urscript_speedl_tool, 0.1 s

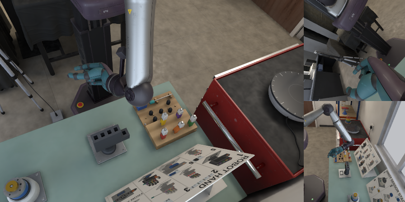R -181 539 436, -99 14 2, 8 46 89, 25, tips 15 18 124, 15 73 125, 6 44 75, -10 40 66, -21 39 60. Base. Camera 839, 9 84 54, 99 -11 0

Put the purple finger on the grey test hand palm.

speedl(in_tool([-0.047, 0.040, -0.093, -0.33, -0.07, 0.62]), a=5)
rq_move(207)
set_thumb([0.005, 0.011, -0.005])
set_index([0.006, -0.044, -0.004])
set_middle([0.000, 0.000, 0.000])
set_ring([0.001, -0.007, -0.010])
set_little([0.000, 0.000, 0.000])
set_base([0.000, 0.000, 0.00])
